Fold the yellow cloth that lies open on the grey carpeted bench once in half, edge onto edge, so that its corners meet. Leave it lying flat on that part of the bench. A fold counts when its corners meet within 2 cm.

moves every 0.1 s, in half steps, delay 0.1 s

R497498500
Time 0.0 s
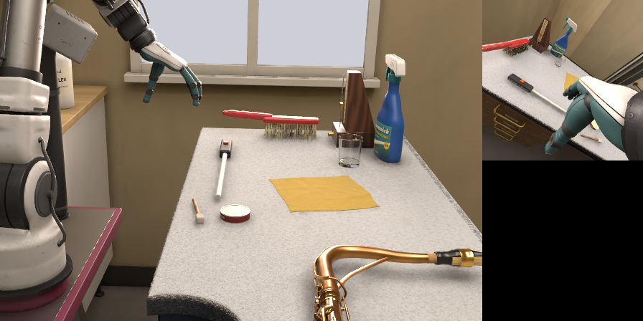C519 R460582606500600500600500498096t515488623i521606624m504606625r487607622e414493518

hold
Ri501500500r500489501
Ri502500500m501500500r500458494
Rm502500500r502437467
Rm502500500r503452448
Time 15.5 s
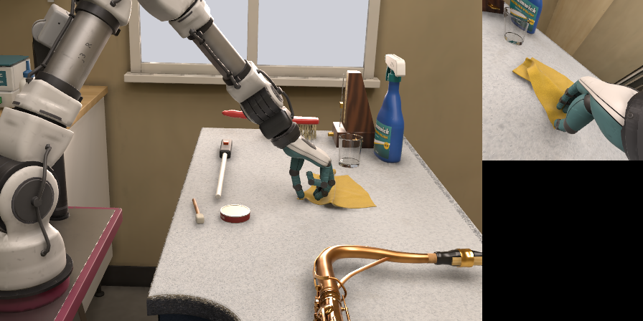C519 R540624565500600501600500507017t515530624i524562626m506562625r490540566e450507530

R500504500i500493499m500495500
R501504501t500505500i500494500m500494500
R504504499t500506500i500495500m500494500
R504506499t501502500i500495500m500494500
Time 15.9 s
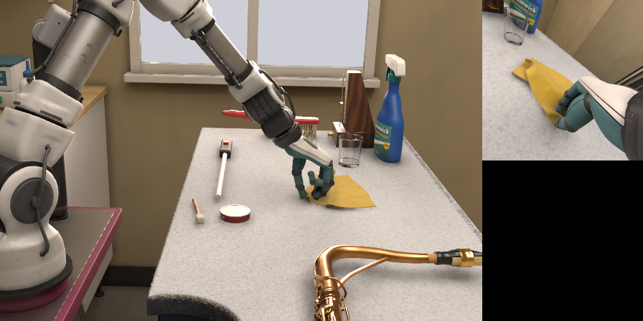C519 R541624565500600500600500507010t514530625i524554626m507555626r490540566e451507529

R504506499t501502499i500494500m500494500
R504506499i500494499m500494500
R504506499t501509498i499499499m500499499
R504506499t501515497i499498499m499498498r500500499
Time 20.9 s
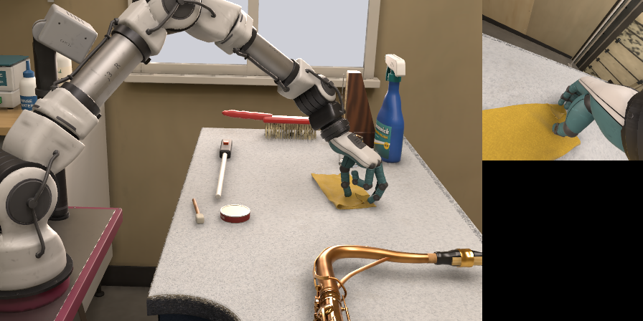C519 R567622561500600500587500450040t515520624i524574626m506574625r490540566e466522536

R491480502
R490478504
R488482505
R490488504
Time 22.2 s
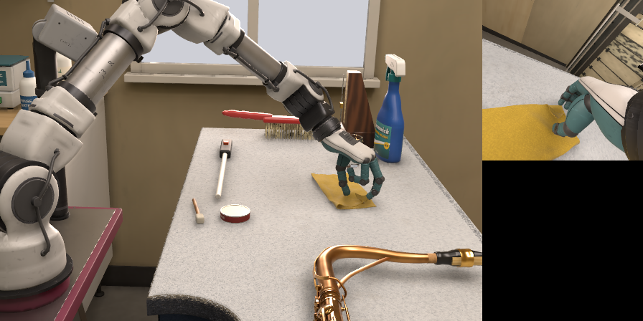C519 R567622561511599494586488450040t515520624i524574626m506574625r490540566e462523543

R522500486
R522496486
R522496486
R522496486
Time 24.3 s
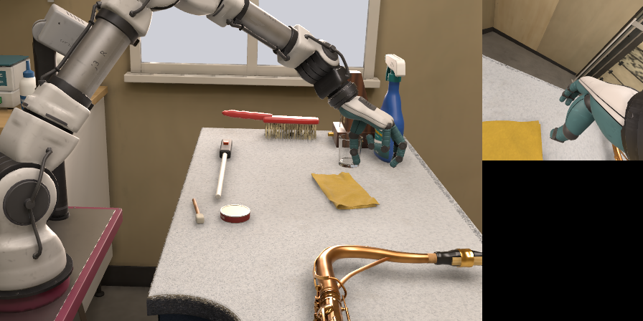C519 R569596554508600496596492474061t515509624i524585626m506585625r490540566e457506520

R446452495500484503500
R462472497
R479486500
R489490499
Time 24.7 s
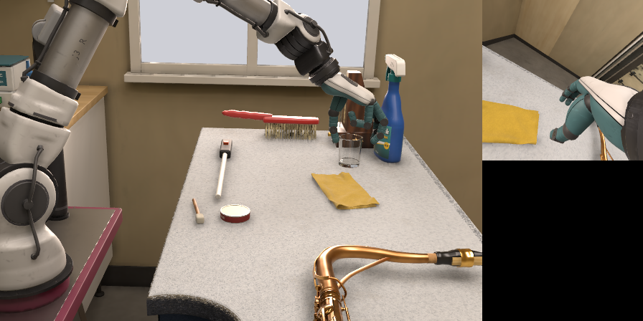C519 R559587553506600497598494483062t515508624i524585626m506585625r490540566e450500514

hold
hold
hold
hold
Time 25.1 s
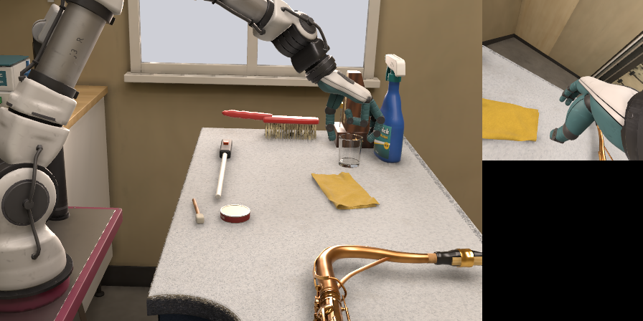C519 R558587553506600497598494483062t515508624i524585626m506585625r490540566e449500514

hold
hold
hold
hold
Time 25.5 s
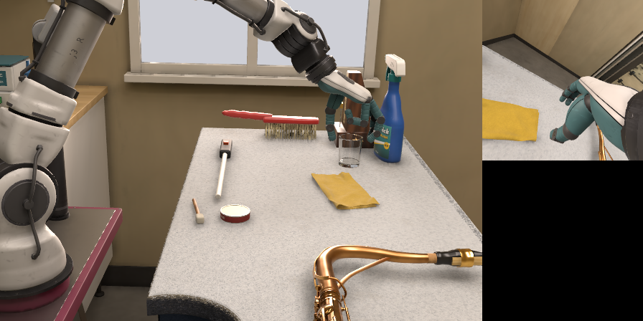C519 R558587553506600497598494483062t515508624i524585626m506585625r490540566e449500514

hold
hold
hold
hold
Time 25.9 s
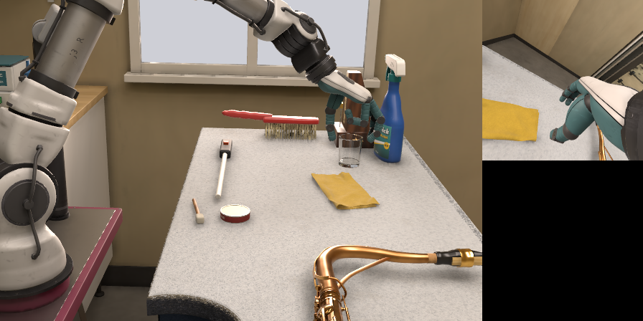C519 R558587553506600497598494483062t515508624i524585626m506585625r490540566e449500514

done
